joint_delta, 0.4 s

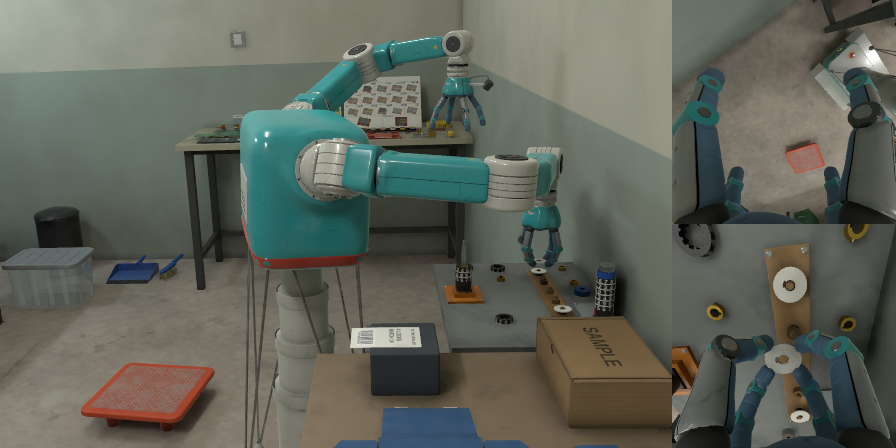R joints 78 52 -71 94 -93 87 -58, 497 -219 62, 0 -1 -100, 42 -91 1, 30, tips 0 -22 123, 22 0 123, 0 21 123, -22 0 123. L joints 112 66 -85 87 -65 98 -45, 489 275 295, 0 0 -100, 0 -100 0, 126, tips 0 73 123, 73 0 123, 0 -73 123, -73 0 123. Torso joints 378. Base. Camera -206 -1588 583, 18 95 -28, 98 -19 -4

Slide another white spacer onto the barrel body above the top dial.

R547613544721590546589485t500502499i496500498m500496498r504500498 L502500501498501502500500 T498 B500500500
